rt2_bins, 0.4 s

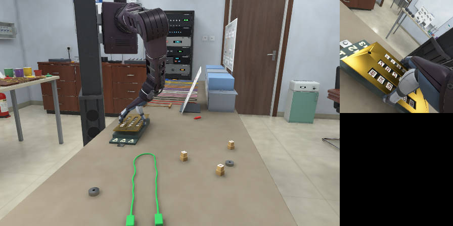R 61 -289 34, 4 -5 -100, -92 40 -6, 81, tips 13 -2 104, 17 101 96, 3 98 100, -10 102 94, -23 95 80. Base. Camera -74 -1239 359, 28 92 -28, 96 -29 1

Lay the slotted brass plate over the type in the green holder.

0 128 128 125 128 128 128 19 128 128 128 128 128 128 128 128 128 128 128 128 128 128 128 128 128 128
